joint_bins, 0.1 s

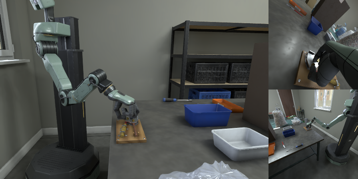R joints -63 38 86 20 -84 -29, 318 672 31, 4 13 -99, -11 99 13, 4, tips 22 39 129, 24 74 130, 8 51 85, -13 48 76. Torso joints 415. Base. Camera 1058 903 361, -94 -26 -22, -26 96 1

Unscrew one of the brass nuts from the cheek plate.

122 124 135 107 131 158 9 128 128 128 128 128 128 128 128 128 128 128 128 128 128 128 128
